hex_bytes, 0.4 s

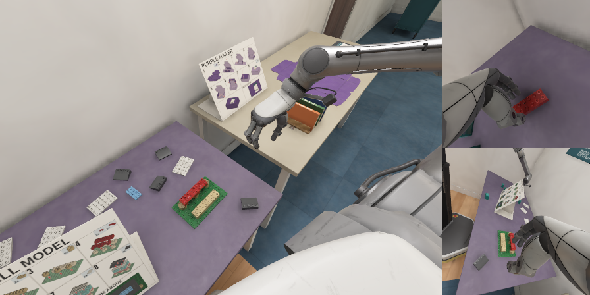R 130 451 425, 1 100 -2, -95 1 -32, 42, tips 14 21 134, 26 80 136, 7 80 136, -11 43 71. L -770 728 -46, 10 99 11, 65 -15 74, 42, tips 14 -22 134, 26 -80 135, 7 -80 135, -11 -44 71. Base. Camera 778, 0 75 66, 100 0 0

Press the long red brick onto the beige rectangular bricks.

80080080080080080097880080080080080080080080080080080080080A81380F800800800982800800800800800800800800800800800800800800800
